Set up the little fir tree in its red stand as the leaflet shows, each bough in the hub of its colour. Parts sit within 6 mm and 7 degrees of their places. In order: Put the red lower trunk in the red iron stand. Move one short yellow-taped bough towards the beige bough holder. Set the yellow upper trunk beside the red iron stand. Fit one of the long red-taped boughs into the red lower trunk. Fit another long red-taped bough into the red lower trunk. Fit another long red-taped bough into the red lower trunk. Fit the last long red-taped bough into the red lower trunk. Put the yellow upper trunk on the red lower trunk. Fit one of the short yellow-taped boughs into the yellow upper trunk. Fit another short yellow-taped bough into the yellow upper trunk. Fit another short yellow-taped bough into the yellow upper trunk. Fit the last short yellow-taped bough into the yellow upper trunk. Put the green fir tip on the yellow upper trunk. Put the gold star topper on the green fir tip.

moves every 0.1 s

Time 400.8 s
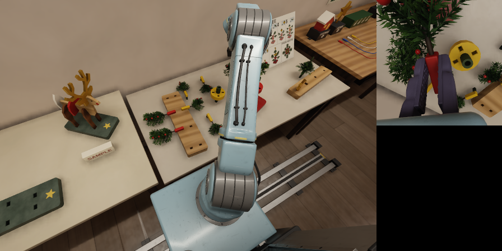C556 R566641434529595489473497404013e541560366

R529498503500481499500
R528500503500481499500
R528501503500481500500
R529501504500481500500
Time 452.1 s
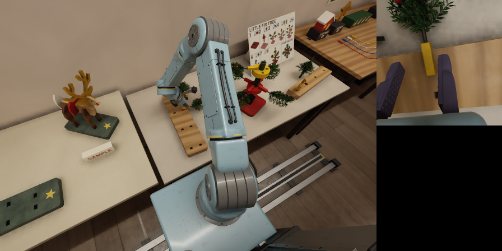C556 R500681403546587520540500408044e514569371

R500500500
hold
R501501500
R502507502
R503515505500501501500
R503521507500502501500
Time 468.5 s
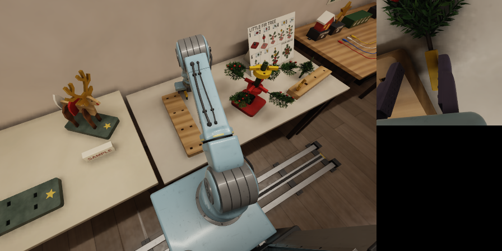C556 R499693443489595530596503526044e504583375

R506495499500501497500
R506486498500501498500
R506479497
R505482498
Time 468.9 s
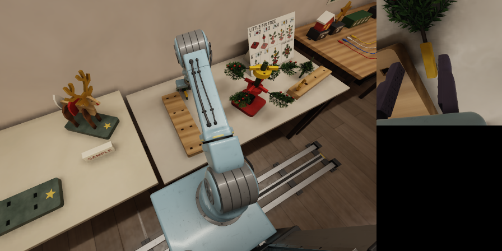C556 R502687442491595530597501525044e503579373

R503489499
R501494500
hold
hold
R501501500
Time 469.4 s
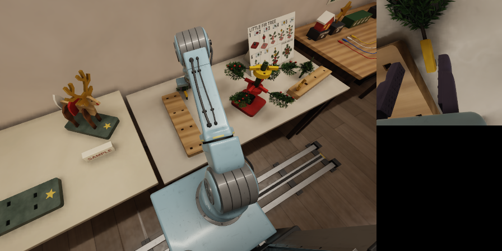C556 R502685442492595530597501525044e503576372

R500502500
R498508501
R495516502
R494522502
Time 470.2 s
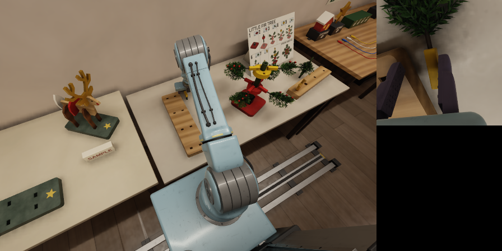C556 R499693443490595529597503526043e502584375

hold
hold
hold
R502509501
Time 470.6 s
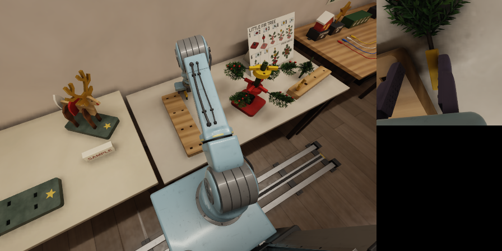C556 R498693443488595529596503527043e503584376

R504505500
R507494499
R509482498
R508476498
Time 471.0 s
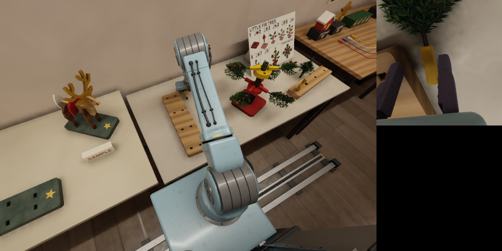C556 R501690442491595529597501526044e503580373

R505480498
R502491499
R501497500
hold
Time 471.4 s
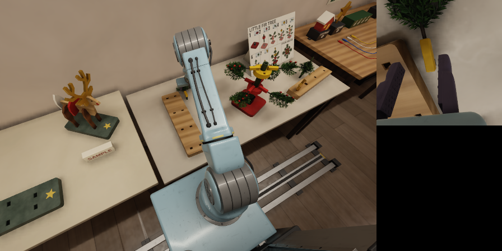C556 R502685442492595530597500526044e503576372

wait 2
R500500500
R499504500
R497512501
R494520502
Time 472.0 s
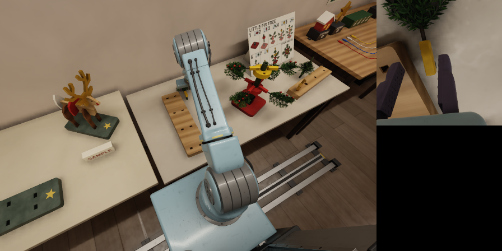C556 R502688442492595530597500526044e502578372

R492524503e500520508
R493521503e500518507
R495513502
R496512501
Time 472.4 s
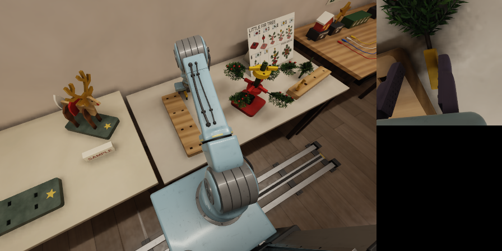C556 R499693443491595530597501526043e502584375

hold
R499512501
hold
R499511501500501497500
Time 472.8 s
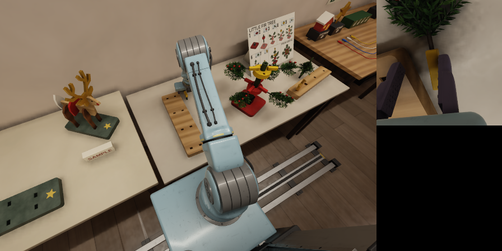C556 R498694443489595529596503526043e504584376

R500502501500500500500
hold
R500501501
hold
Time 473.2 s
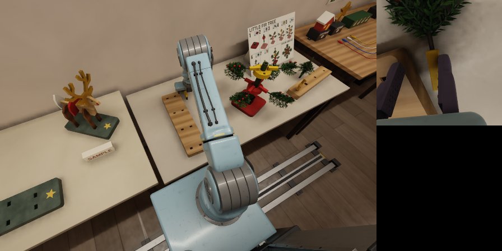C556 R499693443488595529596504527043e505583375

hold
R502501500500501497500
R504499500500501496500
R507490499501501497500
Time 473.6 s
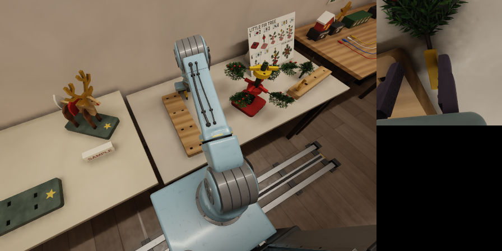C556 R500693443491595529597501526044e503583374

R509481498
R507478497500500499500
R505482498
R502491499
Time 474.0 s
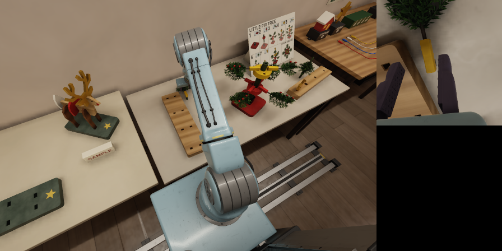C556 R502685442492595530597500526044e503577372

hold
hold
R500500500
R500501500
R498508501
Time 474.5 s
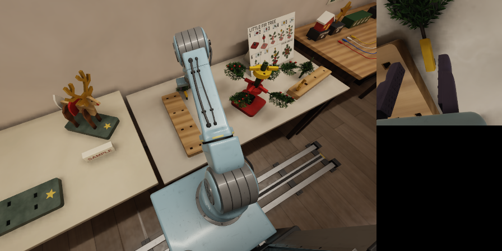C556 R502685442492595529597500526044e503576372

R495517502
R493524502
R493525502
R494518502
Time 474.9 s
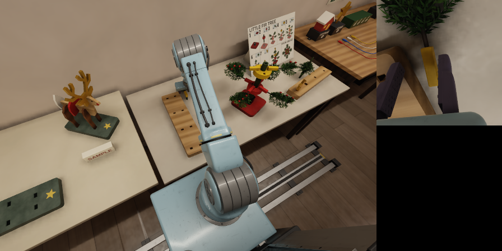C556 R500692442492595529597500526044e501583374

R500500500500500500500
hold
hold
hold
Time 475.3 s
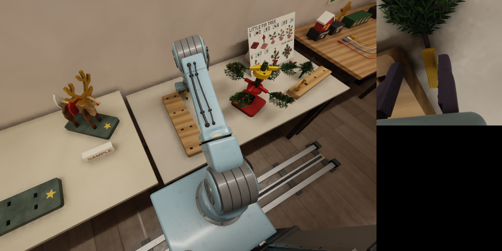C556 R500693442492595529597500526044e502583374

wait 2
R500502500
R501501500500500501500
R504492499
R506482498
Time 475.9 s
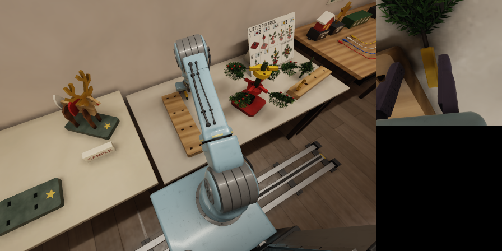C556 R501692442491595529597501526044e503582374

R505478497501500500500
R504482498
R503490499
R501496500
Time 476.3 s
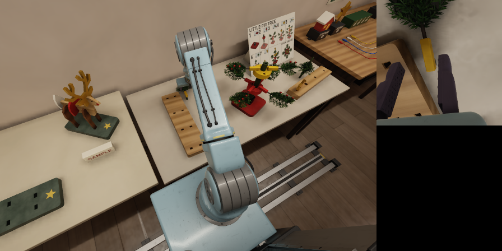C556 R502685441491595530597501526044e504576372

hold
hold
R499505500
R497510501
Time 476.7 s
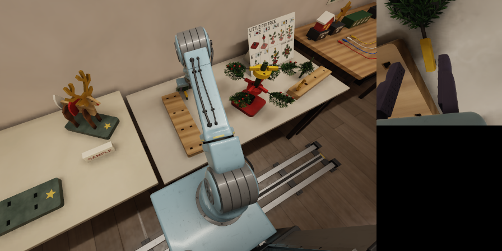C556 R502686441491595530597501526044e504576372

R495517502
R494521503
R494521503500500499500
R494517502
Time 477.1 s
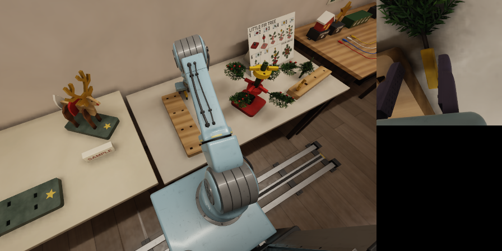C556 R499693443491595530596501526043e502583375

R495511501
R497512502
R498512502
hold
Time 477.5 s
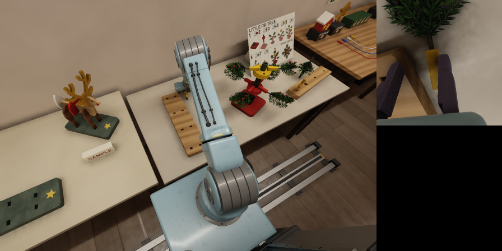C556 R498694443489595529596503527044e503584375

R500501501500500499500
R500501501
hold
hold
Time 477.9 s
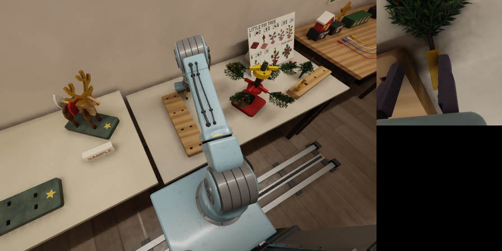C556 R498693443489595529596503527043e503584375

hold
R500500500
R501501500
R503502500500501499500
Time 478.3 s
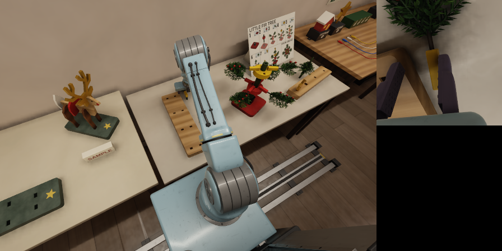C556 R499693443489595529596503527044e503584375

R505499499500502498500
R507489498
R507480498
R507477498501500499500
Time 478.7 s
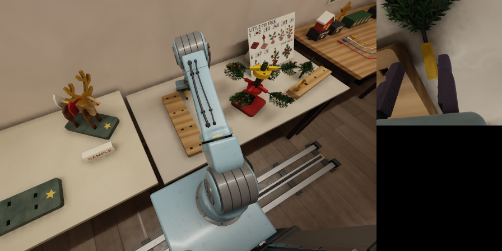C556 R501688442491595529597501525044e502580373

R505483498
hold
hold
hold
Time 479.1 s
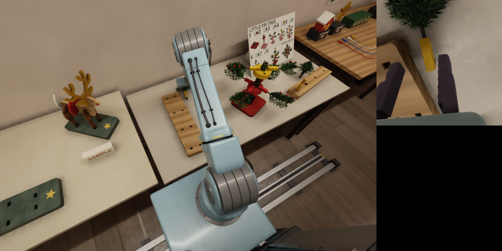C556 R502685441492595530597500526044e502576372

hold
R500500500500500500483
hold
hold
hold
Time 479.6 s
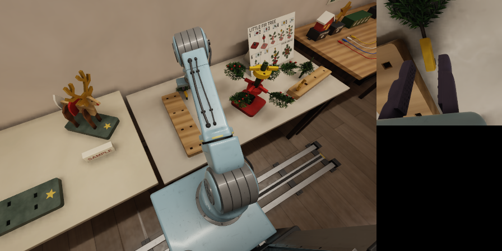C556 R502685441492595529597500526029e502576372

hold
hold
R499503501
R497510502
R495518502
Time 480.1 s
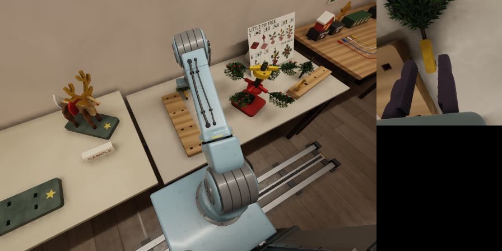C556 R502687442492595529597500525027e502578372

R493524503
R493523502
R493516502
R495508501500500500500
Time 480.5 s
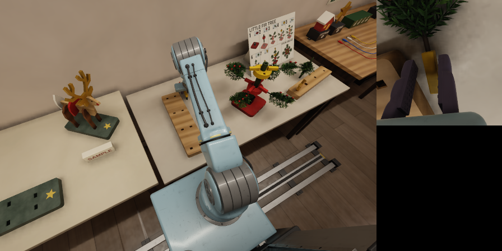C556 R499696443492595529597500526027e500586374

hold
hold
hold
R500500500500500500473
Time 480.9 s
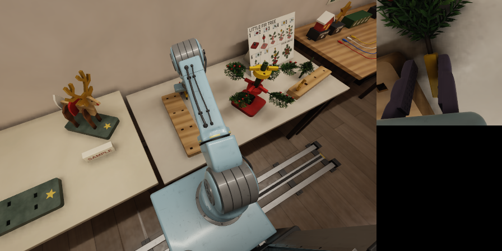C556 R498696443492595529597500526027e500586375

hold
hold
hold
hold
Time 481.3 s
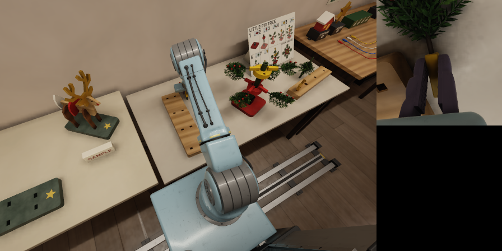C556 R498696443492595529597500526013e500586375

hold
R500498500
R500494500
R502485500
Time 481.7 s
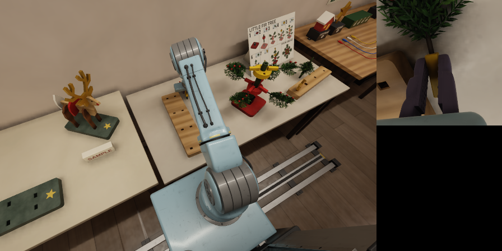C556 R498695443492595529597500526013e500586374

R506474500
R513465500501501500500
R524459500502502500500e518467492
R532458501502503501500e524466491
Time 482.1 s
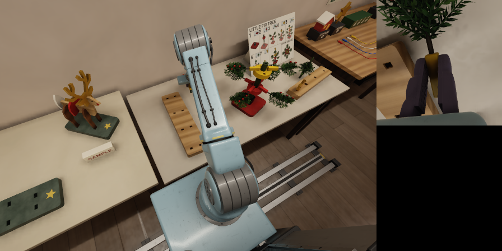C556 R504681443492595531597500524013e503574371

R536457501502503501500e524467489
R536458501502503500500
R538456501503504500500
R538457501503504501500
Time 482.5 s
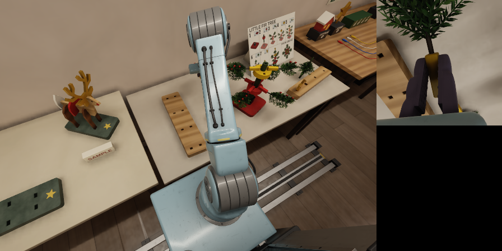C556 R522660443493593536598500519013e513561366

R537458501503503501500
R536458502502503500500
R537457502502503500500
R536458502503503500500
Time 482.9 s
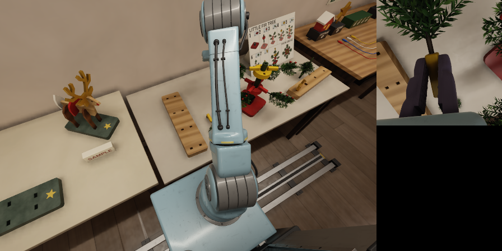C556 R538642444494592539599500514013e521551359

R538458502503503500500
R537458502503503500500
R539459502503503500500
R541466502503504500500e523491491
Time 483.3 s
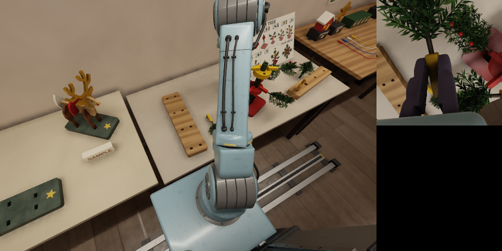C556 R555624444496590544600500510013e528544354

R546476503503504501500e526497495
R550489503504504501500e527503501
R552505503504504500500e529509505
R552515501504505500500e531512506
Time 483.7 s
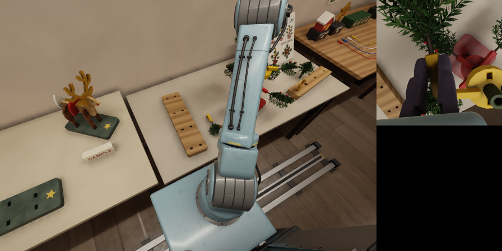C556 R573621445498588548600500504013e540545354

R551519497504504500500
R546517494504504499500
R533512494503503500500
R520508495
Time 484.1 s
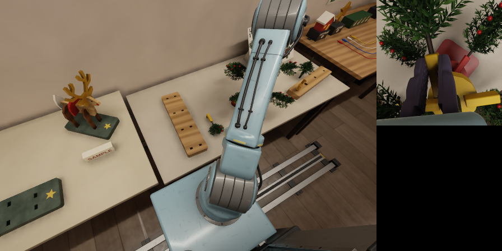C556 R593628443501585553600500498013e551549355

R509503497
hold
hold
hold
R500502496
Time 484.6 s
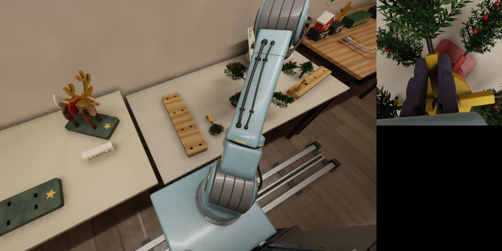C556 R594628443501585553600500498013e553550355

R500504493
R500506492
R500507493
R500508495
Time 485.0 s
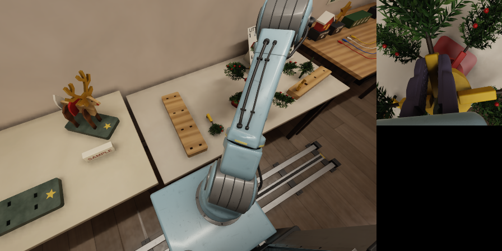C556 R594631439501585553600500498013e554549353

R500508498
R500511500
R500514500
R500511500
